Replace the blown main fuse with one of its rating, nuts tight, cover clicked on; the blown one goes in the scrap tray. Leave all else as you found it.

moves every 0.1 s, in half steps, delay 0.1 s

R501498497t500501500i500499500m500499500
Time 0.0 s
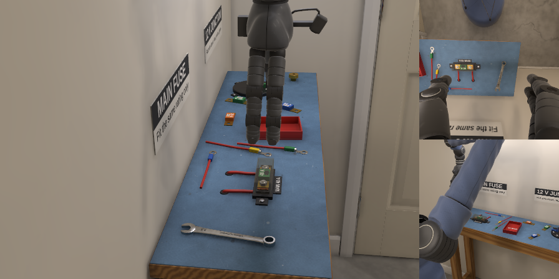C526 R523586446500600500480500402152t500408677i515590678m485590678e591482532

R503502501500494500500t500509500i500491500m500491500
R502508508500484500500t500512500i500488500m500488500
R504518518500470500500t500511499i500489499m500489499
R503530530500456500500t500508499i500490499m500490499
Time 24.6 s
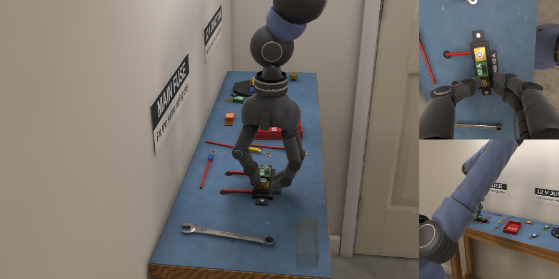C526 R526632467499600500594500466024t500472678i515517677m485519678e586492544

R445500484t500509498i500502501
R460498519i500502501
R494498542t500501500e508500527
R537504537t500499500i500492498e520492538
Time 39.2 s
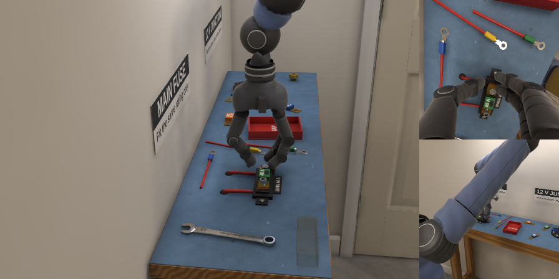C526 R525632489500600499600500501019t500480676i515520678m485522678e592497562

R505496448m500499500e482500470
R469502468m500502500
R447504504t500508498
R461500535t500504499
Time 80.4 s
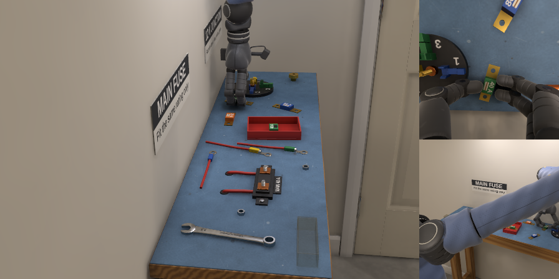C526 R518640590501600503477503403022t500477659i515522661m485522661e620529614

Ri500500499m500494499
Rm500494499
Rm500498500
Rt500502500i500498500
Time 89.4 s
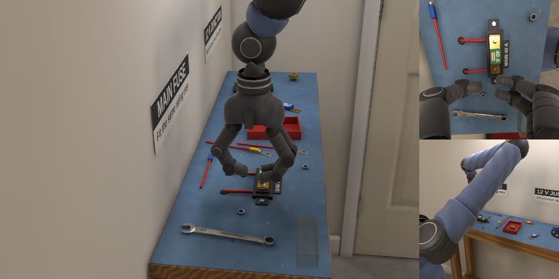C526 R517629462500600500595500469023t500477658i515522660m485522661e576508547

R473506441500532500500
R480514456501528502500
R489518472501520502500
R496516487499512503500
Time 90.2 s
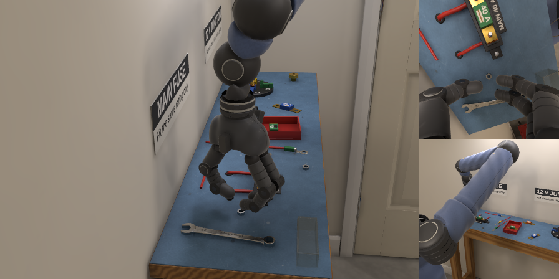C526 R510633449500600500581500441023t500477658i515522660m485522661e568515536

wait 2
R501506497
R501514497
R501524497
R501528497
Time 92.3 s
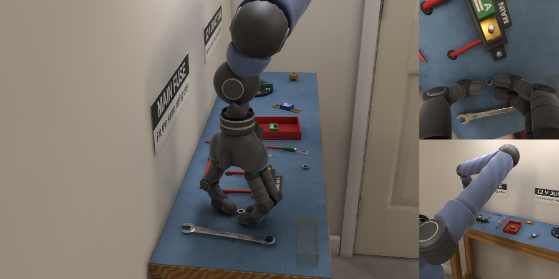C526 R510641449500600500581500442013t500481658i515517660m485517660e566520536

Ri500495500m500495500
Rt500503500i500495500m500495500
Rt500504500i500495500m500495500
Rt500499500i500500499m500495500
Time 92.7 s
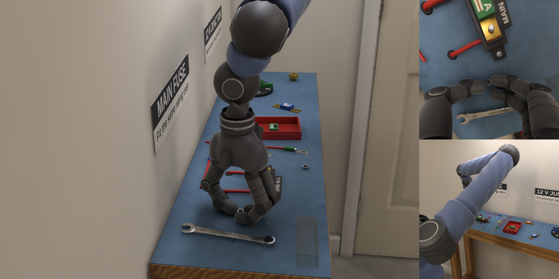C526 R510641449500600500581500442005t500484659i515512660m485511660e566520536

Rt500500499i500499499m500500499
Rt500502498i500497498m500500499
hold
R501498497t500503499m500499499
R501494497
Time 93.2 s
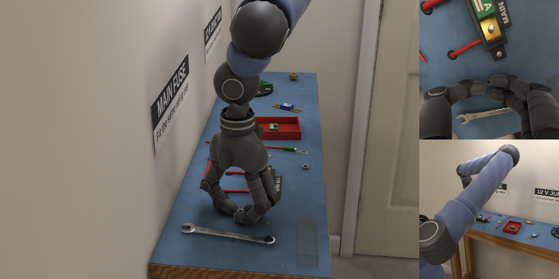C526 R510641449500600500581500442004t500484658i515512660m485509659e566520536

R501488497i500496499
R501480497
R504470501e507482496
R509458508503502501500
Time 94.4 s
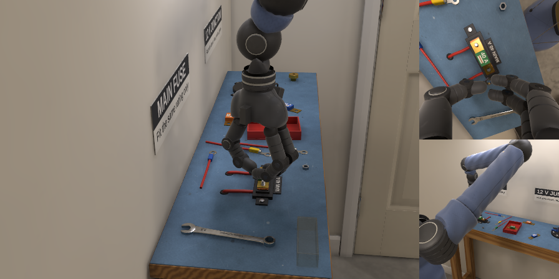C526 R521627465499600500578500437004t500484658i515512661m485508659e577511553

R507496508
hold
hold
hold
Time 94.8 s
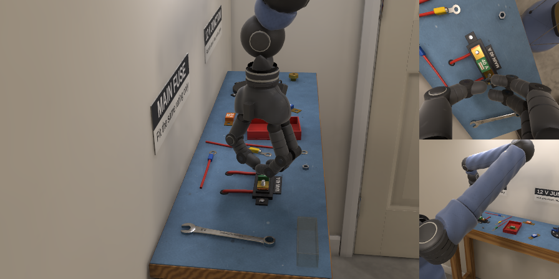C526 R522627467500600500577500436004t500484658i515512661m485508659e578510555

hold
hold
R503504497500496500500
R505508496500490500500
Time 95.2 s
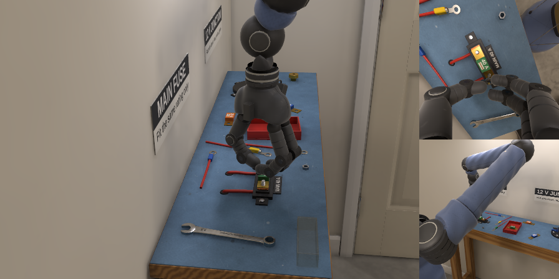C526 R522627467500600500577500436004t500484658i515512661m485508659e578510555

R503512497500488500500
R501514497500486500500
R503516497500486500500
R503514497501488502500
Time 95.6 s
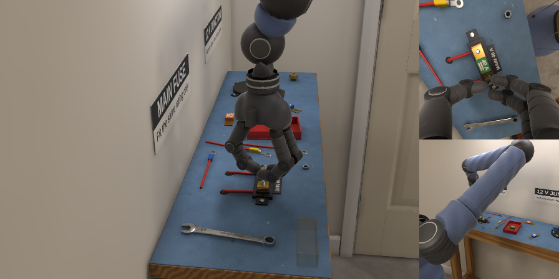C526 R522631467500600500583500444004t500484658i515512661m485508659e577512555

R501510497501492502500
R501508497
R501506497
R503504497
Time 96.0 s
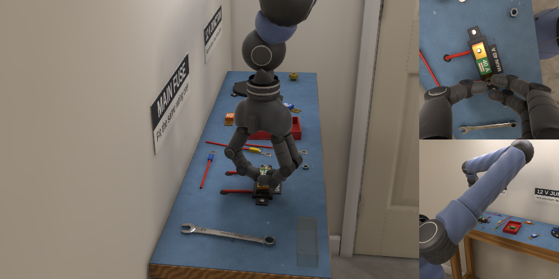C526 R522633467500600500586501448004t500484658i515512661m485508659e577513554

R503502497
R501502497
R502502499
R502502499
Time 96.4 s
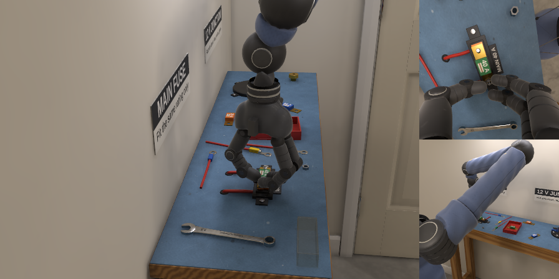C526 R522634467500600500586500448004t500484658i515512661m485508659e576513554

hold
R501500497
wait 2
Rt500502499i500498499
Rt500500501i500499500
Rt500498500i500502500m500502500
Rt500497500i500503500m500503500
Rt500495500i500505500m500505500
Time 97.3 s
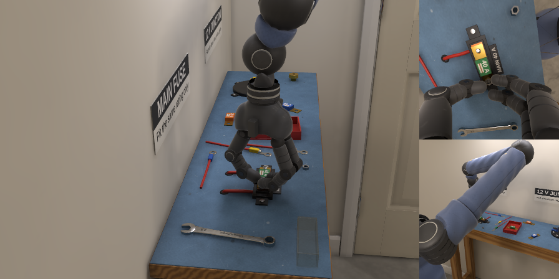C526 R522635467500600500586501448005t500483659i515513661m485509659e576514554

Rt500493500i500508500m500510501
Rt500496500m500510501
hold
hold
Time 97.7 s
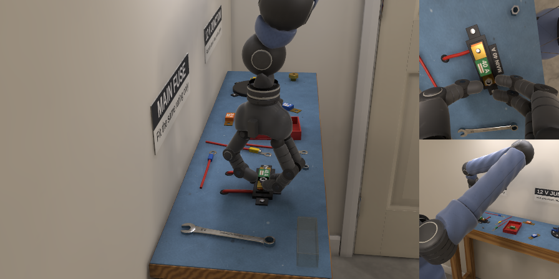C526 R522635467500600500586500448020t500477659i515521661m485519659e576514555

hold
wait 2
R501494497
R501490497
R504480501500496500500
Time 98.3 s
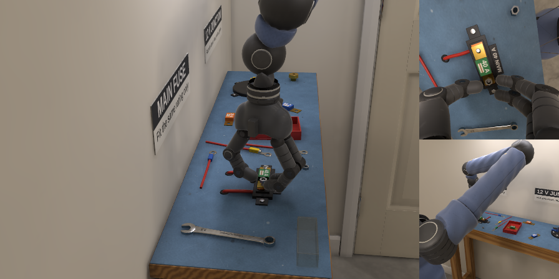C526 R522635467500600500586500448022t500477659i515522661m485521660e576514555

R508470504500490500500e514480504
R517470514500480500500
R532478528500472500500
R540488540500466500500
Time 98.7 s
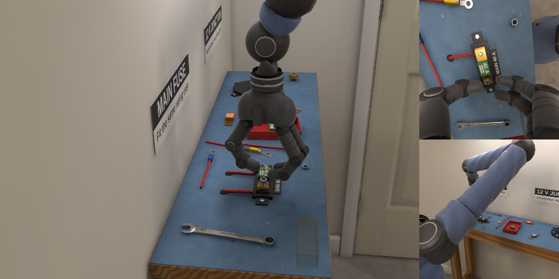C526 R525629469499600500591501458022t500477659i515522661m485521660e579510556

R544494545500464500500
R543498543500464500500
R544498540502464499500e532490540
R545496542501464497500e534488540
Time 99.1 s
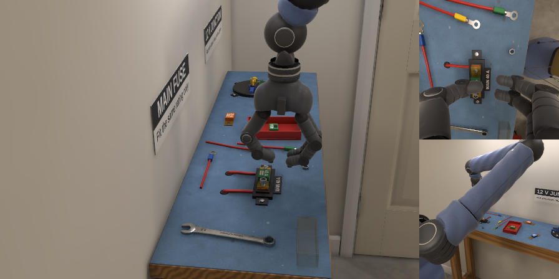C526 R534629479499600500599501483022t500477659i515522661m485521660e586507566

R545496542499466498500e535492544
R543500543500466500500
R543504543500464500500
R536508535502468499500
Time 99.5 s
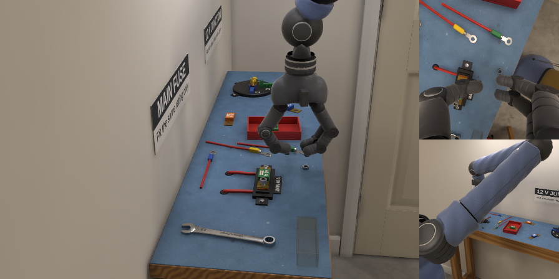C526 R543629488499600500600501510022t500477659i515522661m485521660e594505575

R524516524502474499500
R514518510500482500500
R508514504499490498500
R504508499
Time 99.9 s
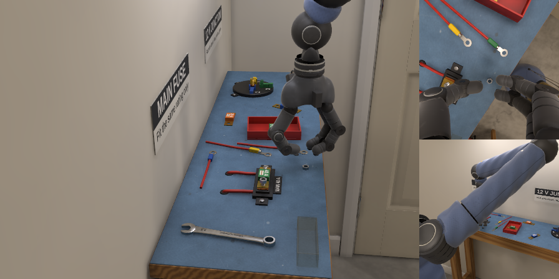C526 R548633493499600500596501527022t500477659i515522661m485521660e598506581

R501502497500498500500
hold
hold
R501496497
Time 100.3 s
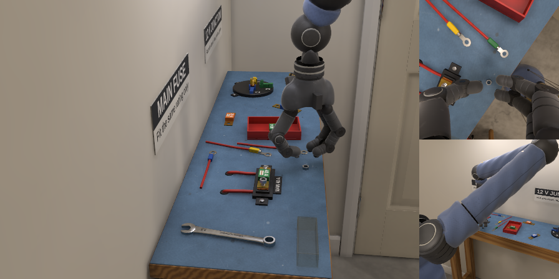C526 R548634493500600499596500528022t500477659i515522661m485521660e598507581

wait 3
R501504497
R501514497
R501524497e491512497
R501528497e488514495
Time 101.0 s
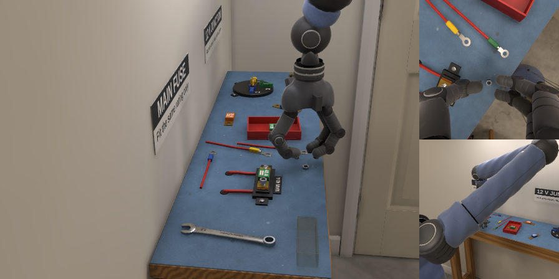C526 R548635493500600499596500528022t500477659i515522661m485521660e597508581

R502522499e489516499
R502516499e492516502
R502508499e496510501
R501504497e496508501
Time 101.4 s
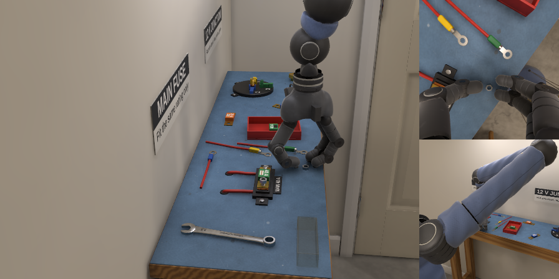C526 R548640493500600500596500528022t500477659i515522661m485521660e595510580

Re497508503
hold
hold
hold
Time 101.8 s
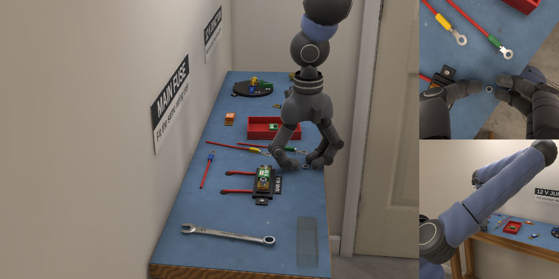C526 R548641493500600500596500528022t500477659i515522660m485521660e595510581

hold
Rt500506500i500495500m500496501
hold
Rt500505500i500495500m500495500
Rt500503500i500495500m500494500
Rt500503500i500495500m500495500
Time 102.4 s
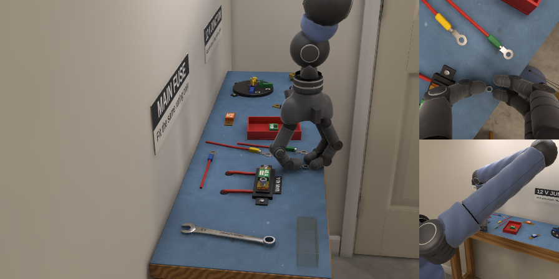C526 R548641493500600500596500528011t500483659i515517660m485517660e595510581

Rt500503500i500495500m500495500
Rt500504500i500495500m500495500
Rt500499500i500495500m500499500
Rt500500499i500499500m500498499
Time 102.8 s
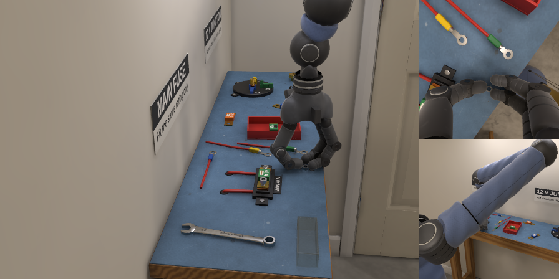C526 R548641493500600499596500528005t500485660i515511660m485513661e595510581

Rt500502498i500500499m500497498
Rt500504498i500500499m500497498
Ri500499499
R501496497m500496498
R504492499
R502484499
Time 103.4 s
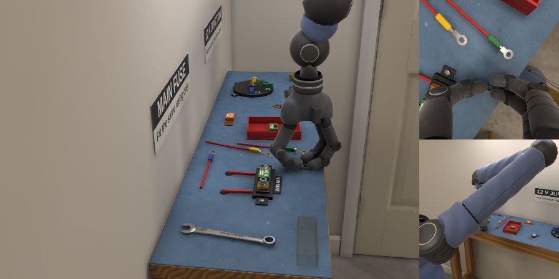C526 R548641493500600499596500528004t500485659i515509659m485513661e595510581

R501474497
R492462494502502499500
R480452490502504499500
R461454483502506499500
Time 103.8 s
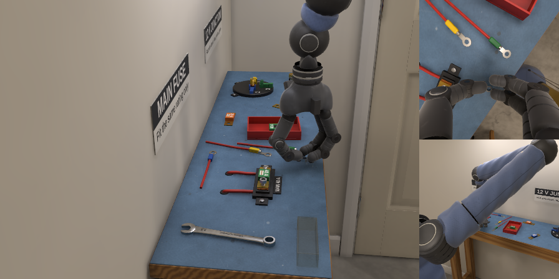C526 R547635493500600500596500527004t500485659i515509659m485513661e596508580

R438462476500506500500e482486464
R428476472500504500500
R433484473501504502500
R447492477501504502500
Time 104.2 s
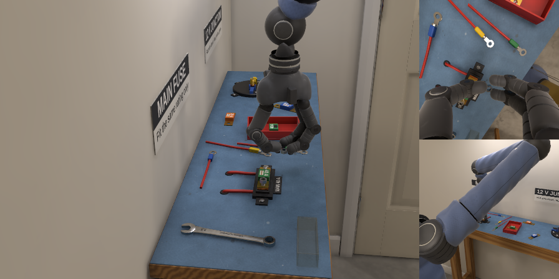C526 R534628488501600500597499524004t500485659i515509659m485513661e593504573

R464492484501504502500
R478494490
R489496493
R496498495
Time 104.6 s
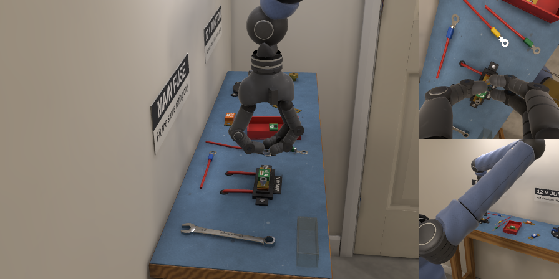C526 R526627486500600500598500521004t500485659i515509659m485513661e589505567

hold
hold
R501498497
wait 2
R501502497500508500500
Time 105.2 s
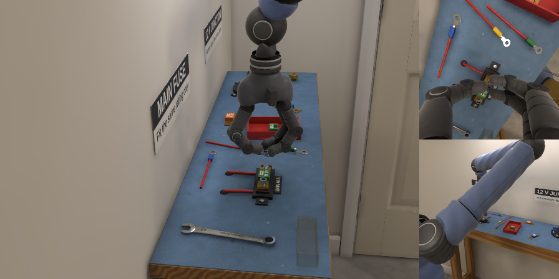C526 R525627486500600500598500522004t500485659i515509659m485513661e588505567

R503508497500516500500
R503514497500522500500
R504516499500522500500e492514502
R502514499500522500500
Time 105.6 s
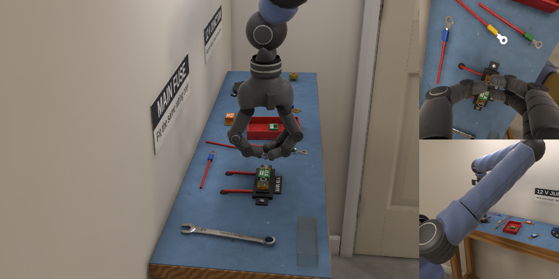C526 R526630485500600500600500510004t500485659i515509659m485513661e587507568

R503512497500522500500
R503512497500514500500
R502510499
R502506499
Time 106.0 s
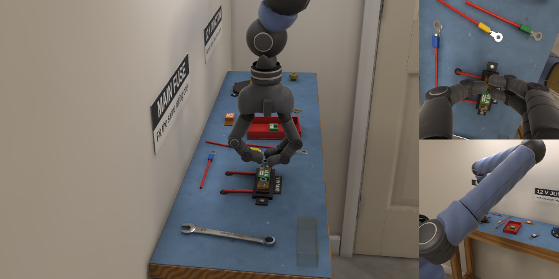C526 R526633485500600500600500497004t500485659i515509659m485513661e586509568

R501502497
R501502497
R501502497
hold
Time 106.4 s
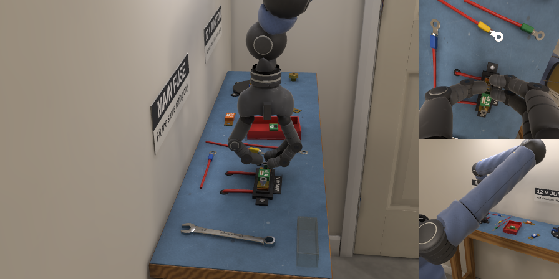C526 R526634486500600500600500497004t500485659i515509659m485513661e586510568

R501500497
R501500497
R501502497
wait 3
Rt500501499m500497499
Rt500500501m500499500
Rt500498500i500502500m500502500
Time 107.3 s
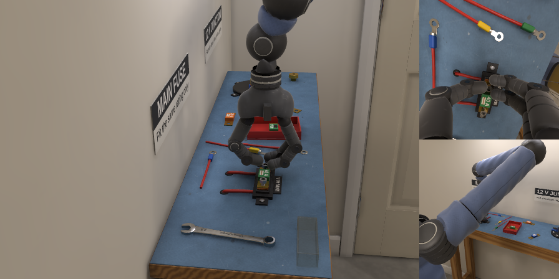C526 R526635486500600500600500497004t500485659i515509659m485514661e585511568

Rt500497500i500503500m500503500
Rt500495500i500505500m500505500
Rt500493500i500510500m500508500
Ri500509501m500506500
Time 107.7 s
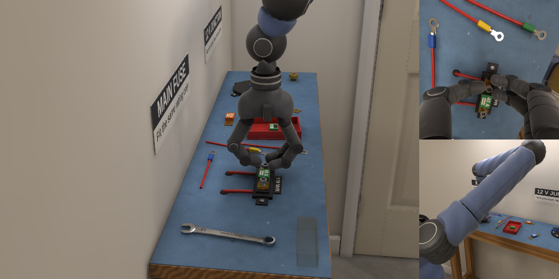C526 R526635485500600500600500497011t500481659i515513659m485517661e585511568

Ri500507501
hold
Rm500500499
hold
R501496497
R501494497
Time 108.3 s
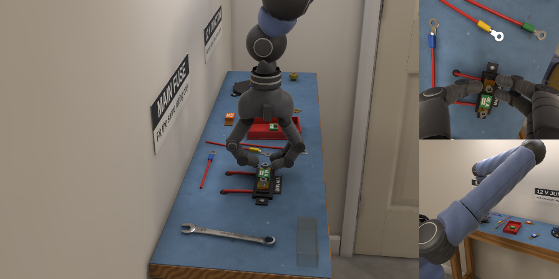C526 R526635485500600500600500497022t500477659i515521660m485522660e585511568

R501490497
R502482499
R502472499
R501468497500498500500
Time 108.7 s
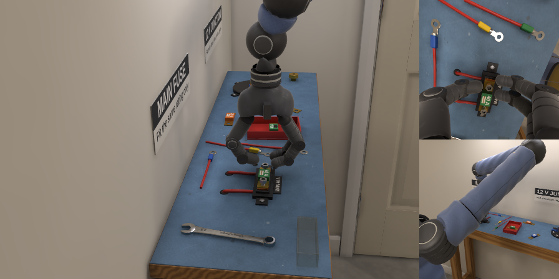C526 R526633486500600500600500497022t500477659i515521660m485522660e586510568

R501466497500496500500
R499470498500496500500
R499478498502496499500
R501488497
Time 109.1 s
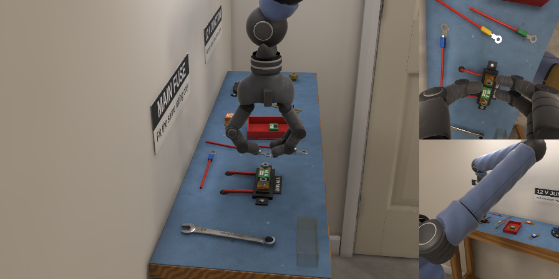C526 R526628486500600500600500499022t500477659i515521660m485522660e588507569

Re501496497
hold
hold
hold
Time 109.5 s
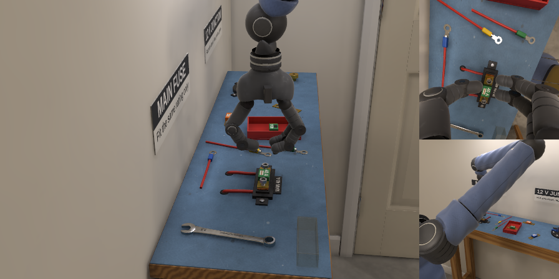C526 R526626486500600500600500501022t500477659i515521660m485522660e589505567

Rt500498503i500503503m500502503
Rt500484513i500517513m500517513
Rt500461520i500542520m500542520
Rt500445515i500556515m500555515
Rt500454505i500549504m500549504
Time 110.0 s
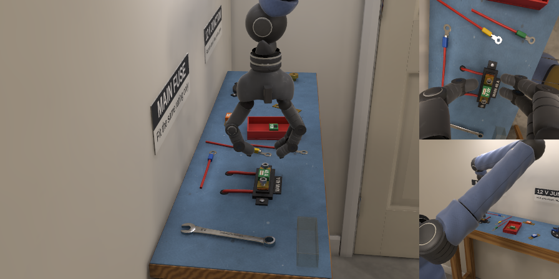C526 R526626486500600500600500501059t500459673i515540674m485540674e589505567

Rt500470498m500528498
Rt500486497i500512497m500513497
hold
hold
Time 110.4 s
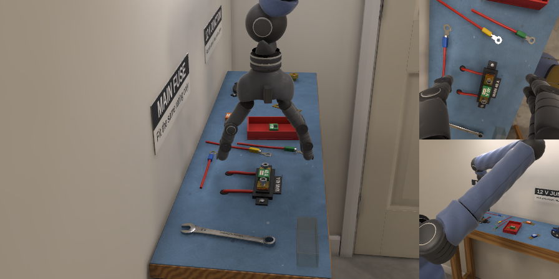C526 R526626486500600500600500501152t500410678i515588679m485589679e589505567

Rt500500498i500495500m500496500
Rt500513504i500478506m500480506
Rt500532509i500475506m500475506
Rt500532508i500475505m500475505
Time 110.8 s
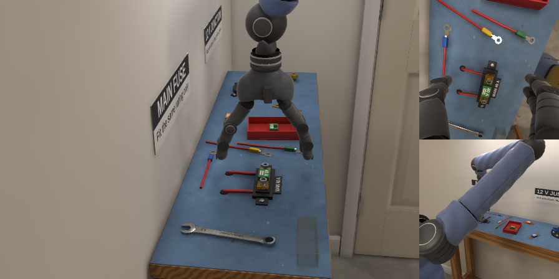C526 R526626486500600500600500501148t500412677i515582680m485584680e589505567

Rt500529505i500475502m500475503
Rt500519501i500475501m500475501
Rt500515500i500475499m500475500
Rt500511499i500479498m500479498
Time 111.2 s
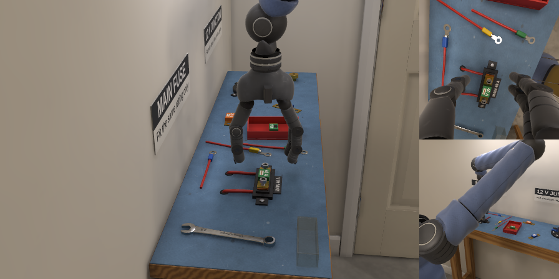C526 R526626486500600500600500501079t500449686i515549685m485551685e589505567

Rt500512497i500485497m500484497
Rt500512496i500489496m500489496
Rt500512495i500492496m500491496
Rt500512494i500493496m500492496
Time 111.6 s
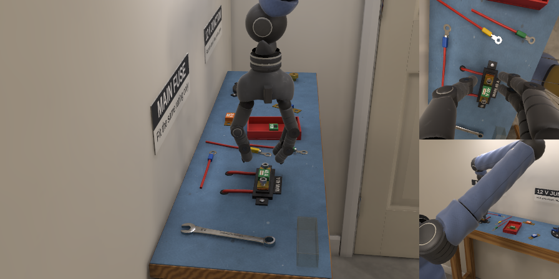C526 R526626486500600500600500501040t500465683i515527682m485528682e589505567

Rt500510495i500495498m500494497
R502502499
R502506499
R501508497
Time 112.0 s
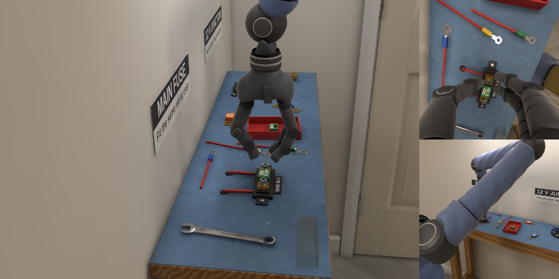C526 R526626486500600500600500501020t500478677i515520678m485520678e588505567

R501506497
hold
hold
hold
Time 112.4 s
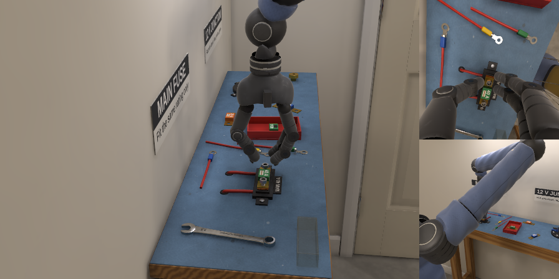C526 R526628486500600500600500501019t500478677i515520678m485520678e588507568

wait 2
R501508497
R501516497
R501518497
R505514494
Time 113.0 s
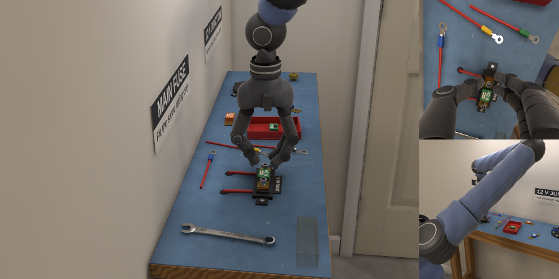C526 R526630486500600500600500501019t500478677i515520678m485520678e587508568

R519510479
R528504470
R526500496e507498510
R513498529t500506499
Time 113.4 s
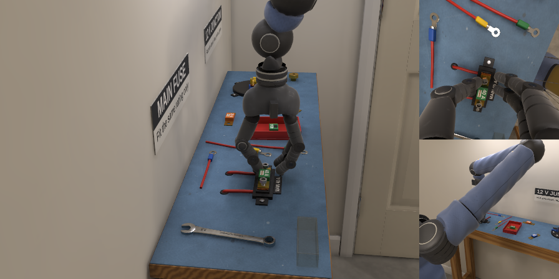C526 R529632483500600501600500500025t500472678i515520678m485520678e586509567

R482500541t500510498
R451500532t500512497
R454500494500500500500t500505498
R480498458t500499500
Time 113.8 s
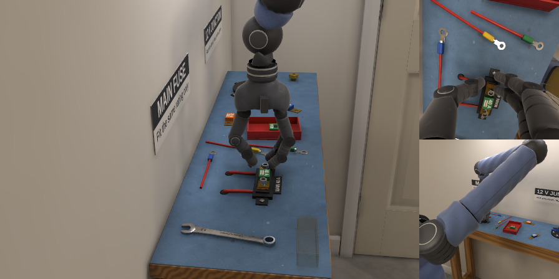C526 R523632489501600500600499501019t500481676i515520678m485525679e587510570

R522500451m500492499e490498480
R554498464m500488498e505494503
R551496496m500491498e517498526
R524496528m500498500e520504538
